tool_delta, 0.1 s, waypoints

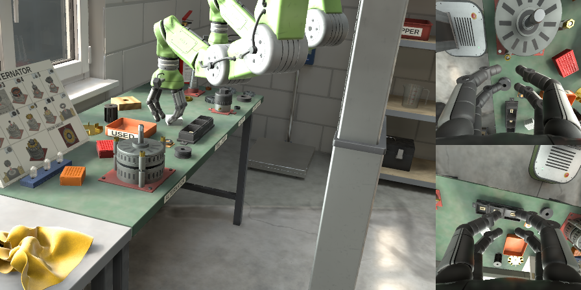R 22 371 1666, 0 100 0, -8 0 -100, 23, tips 18 -19 146, 18 20 147, -18 19 146, -18 -19 147. L -121 447 1378, 0 100 0, -95 0 32, 23, tips 19 19 146, 18 -19 146, -18 -19 146, -18 19 146. Base. Camera 614, 3 36 93, 100 -8 0

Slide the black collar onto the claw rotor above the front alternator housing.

R500499501499500501501t500500500i500500500m500499500r500500500 L499500500500500500500i500500500m500501499r500499499 B499475500
